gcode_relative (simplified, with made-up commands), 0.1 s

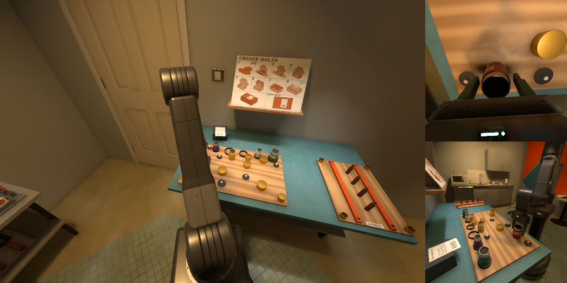R 501 42 816, 0 0 -100, -28 -96 0, 76. Base. Camera -83 -3 1540, 76 -3 -65, -4 -100 0

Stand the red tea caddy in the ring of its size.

G91 G1 X-0.1 Y0.2 Z-0.3 A0.0 B0.0 C0.0 S36.3
